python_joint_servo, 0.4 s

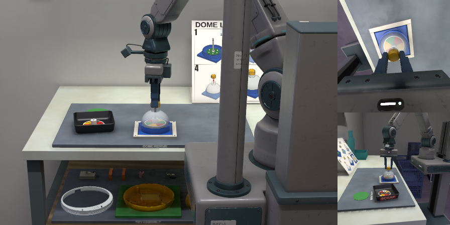R joints -33 33 2 106 -1 42 135, 473 281 106, 0 0 -100, 99 -17 0, 27. Torso joints 535. Base. Camera -1091 332 627, 94 -5 -33, -5 -100 1
arm.servo_j([-0.571, 0.569, 0.034, 1.842, -0.025, 0.727, 2.359])
arm.gripper.move(0.027)
torso.move(0.535)
base.move(0.000, 0.000, 0.000)

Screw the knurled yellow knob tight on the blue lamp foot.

arm.servo_j([-0.569, 0.570, 0.035, 1.841, -0.026, 0.728, 2.351])
arm.gripper.move(0.051)
